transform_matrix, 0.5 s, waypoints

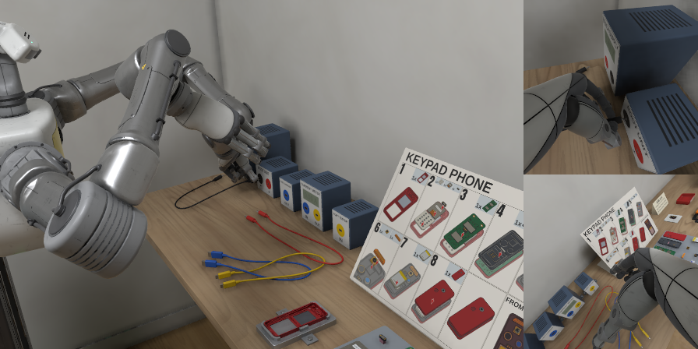R 466 -299 331, 48 58 -66, 56 -78 -28, 104, tips 9 -10 133, 25 112 135, 7 113 135, -11 113 131. L 628 128 40, 53 -15 -83, 15 -95 27, 0, tips 18 -40 122, 21 -61 123, 7 -49 68, -11 -46 60. Base. Camera 161 -1293 670, 31 87 -38, 93 -36 -8
right matrix: 0.673 0.563 0.481 0.466 0.236 -0.779 0.581 -0.299 0.701 -0.277 -0.657 0.331; gripper: 0.104; thumb: 0.009 -0.010 0.133; index: 0.025 0.112 0.135; middle: 0.007 0.113 0.135; ring: -0.011 0.113 0.131
left matrix: 0.831 0.152 0.535 0.628 0.269 -0.952 -0.147 0.128 0.486 0.266 -0.832 0.040; gripper: 0.000; thumb: 0.018 -0.040 0.122; index: 0.021 -0.061 0.123; middle: 0.007 -0.049 0.068; ring: -0.011 -0.046 0.060
base: 0.000 0.000 0.000

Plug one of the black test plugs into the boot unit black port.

right matrix: 0.673 0.563 0.480 0.466 0.237 -0.779 0.581 -0.299 0.701 -0.277 -0.657 0.331
left matrix: 0.831 0.151 0.536 0.637 0.268 -0.952 -0.148 0.130 0.488 0.266 -0.831 0.040; thumb: 0.022 -0.074 0.102; index: 0.026 -0.031 0.100; ring: -0.011 -0.047 0.060
